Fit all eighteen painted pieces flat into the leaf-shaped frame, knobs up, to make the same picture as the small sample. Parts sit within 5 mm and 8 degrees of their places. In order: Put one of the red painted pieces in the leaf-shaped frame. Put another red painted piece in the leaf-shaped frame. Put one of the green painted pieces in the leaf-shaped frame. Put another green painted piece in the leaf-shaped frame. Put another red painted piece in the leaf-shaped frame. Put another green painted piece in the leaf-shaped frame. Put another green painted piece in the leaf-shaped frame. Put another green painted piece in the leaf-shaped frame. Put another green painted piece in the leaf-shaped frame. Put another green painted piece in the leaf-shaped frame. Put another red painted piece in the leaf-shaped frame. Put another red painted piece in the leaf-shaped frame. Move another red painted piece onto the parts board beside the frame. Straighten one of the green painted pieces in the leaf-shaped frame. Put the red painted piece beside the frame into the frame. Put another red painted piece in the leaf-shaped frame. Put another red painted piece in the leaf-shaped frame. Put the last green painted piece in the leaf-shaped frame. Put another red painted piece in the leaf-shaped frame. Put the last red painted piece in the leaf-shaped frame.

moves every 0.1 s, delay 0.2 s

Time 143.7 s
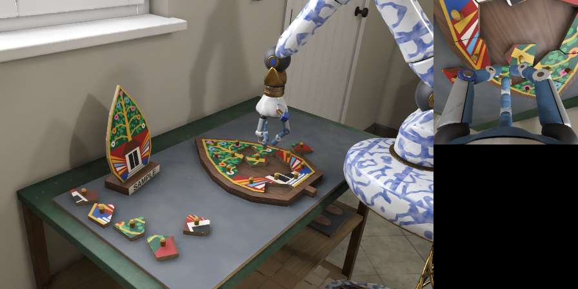C528 R547646534501600500403501523017t500482645i514508645m487508645e595522513

R495505496
R499503499i502501501
hold
hold
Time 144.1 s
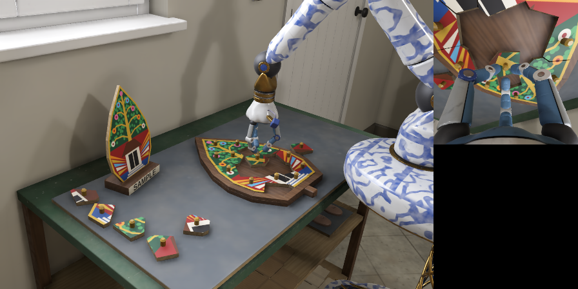C528 R542649530500600500403500523022t500481647i516509646m484509647e590525511

hold
R500502501
R500506501
R500512501
R500516501t500503500i497498500m502499500
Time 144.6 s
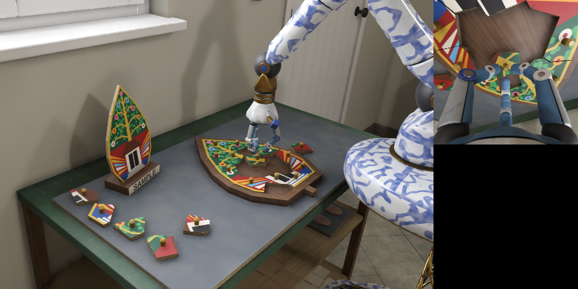C528 R542650530500600500403500523023t500481647i517510647m483510647e590525511

R500513500t500505500i495497500m504498500
R500508500t500505500m505498500
Rt500505500i495497500m505497500
Rt500505500i495497500m505497500
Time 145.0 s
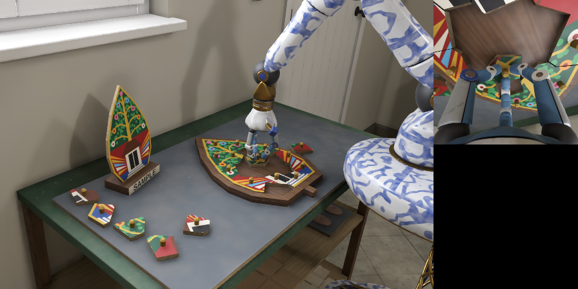C528 R542655530500600500403500523017t500484647i514508647m485508647e587528512

Rt500505500i495497500m505497500
Rt500500499i497498500m500500499
Rt500504498i495497497m505497497
Rt500507496i491495494m509494494
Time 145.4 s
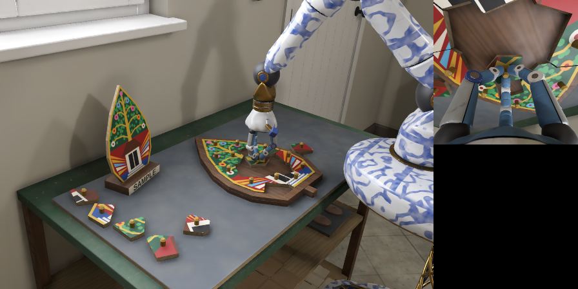C528 R542655530500600500403500523009t500488647i510506648m488507648e587528513

R501497500t500510496i489494493m513493493
R500492500
R500484500
R500478500
R500480500
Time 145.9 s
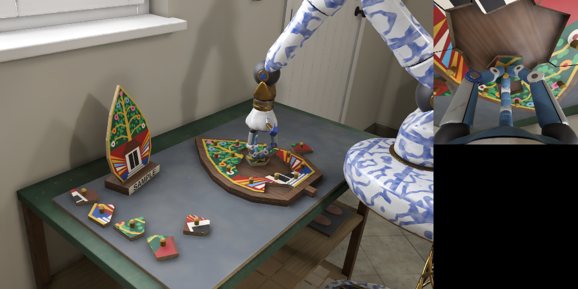C528 R542654530500600500403500523007t500489647i509505647m489507647e587528512

R500488500
R500495500
hold
hold
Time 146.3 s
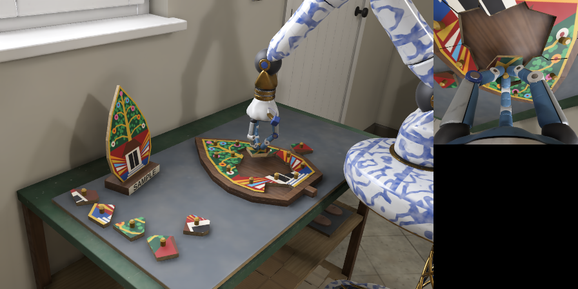C528 R542647530500600500403500523007t500489647i509505647m489507647e591524511

hold
R499499500500503500500
R498498499500507500500
R496497497501516500500
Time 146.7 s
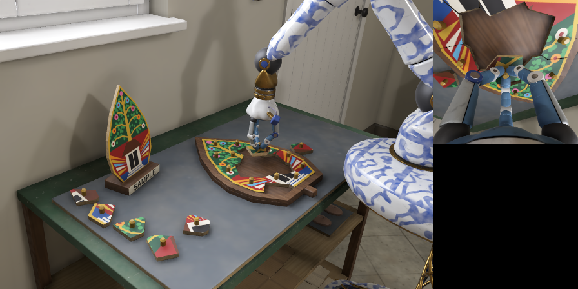C528 R542646530500600500403500524007t500489647i509505647m489507647e592523511

R494497495501525500500
R494499494500530500500
R494502494500530500500
R495509496500522500500
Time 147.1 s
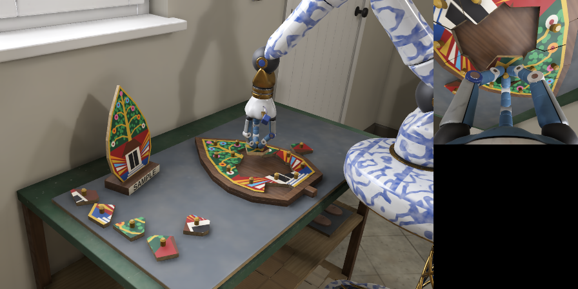C528 R540645529500600500414500550007t500489647i509505647m489507647e590523508

R497515497500513500500
R499514499500506500500
R500509500m511492494
hold
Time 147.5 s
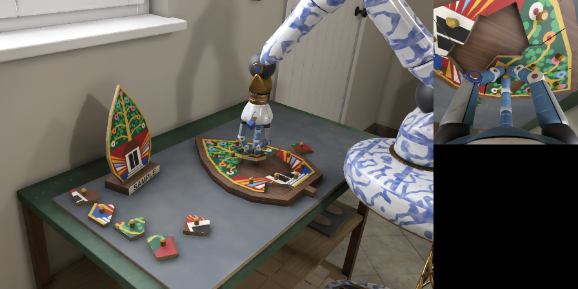C528 R538650527500600500431500573007t500489647i509505647m489507647e586526505

hold
hold
R500501499500499500500
R500502499500498500500
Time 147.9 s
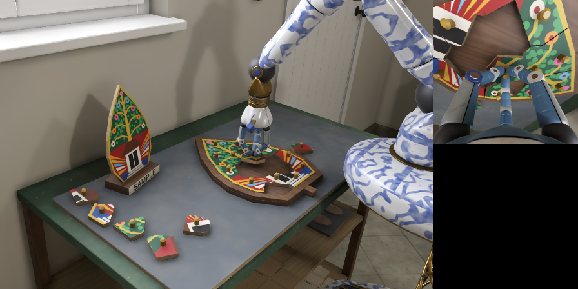C528 R538651527500600500432500573007t500489647i509505647m489506647e585527505

R500505499500498500500
R500507500
R500508500
R500507500
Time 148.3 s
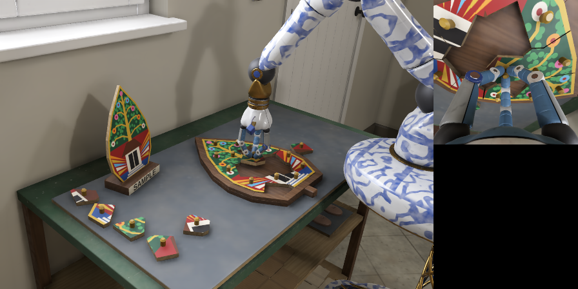C528 R538653527500600500430500571007t500489647i509505647m489506647e585528505

R500505500
R500503500
hold
R500501500
